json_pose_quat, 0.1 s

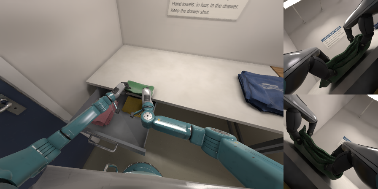R 567 19 870, 76 3 -65, 65 3 76, 4, tips 16 32 125, 22 51 126, 4 51 126. L 595 139 869, 68 -38 -63, -55 31 -77, 5, tips 15 -31 125, 21 -51 126, 3 -51 127. Base. Head 5 50. Camera 148 7 1349, 64 6 -77, 9 -100 0
{"right": {"position": [0.567, 0.019, 0.870], "rotation": [0.289, 0.629, 0.656, 0.301], "gripper": 0.004, "thumb": [0.016, 0.032, 0.125], "index": [0.022, 0.051, 0.126], "middle": [0.004, 0.051, 0.126]}, "left": {"position": [0.595, 0.139, 0.869], "rotation": [0.217, -0.457, 0.779, -0.370], "gripper": 0.005, "thumb": [0.015, -0.031, 0.125], "index": [0.021, -0.051, 0.126], "middle": [0.003, -0.051, 0.127]}, "base": [0.000, 0.000, 0.000], "head": [0.088, 0.874]}

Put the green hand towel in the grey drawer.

{"right": {"position": [0.572, 0.017, 0.889], "rotation": [0.268, 0.638, 0.666, 0.277], "gripper": 0.000, "thumb": [0.020, 0.071, 0.105], "index": [0.017, 0.023, 0.111], "middle": [0.005, 0.037, 0.118]}, "left": {"position": [0.600, 0.136, 0.888], "rotation": [0.195, -0.463, 0.795, -0.339], "gripper": 0.000, "thumb": [0.020, -0.073, 0.105], "index": [0.018, -0.024, 0.112], "middle": [0.006, -0.035, 0.118]}}
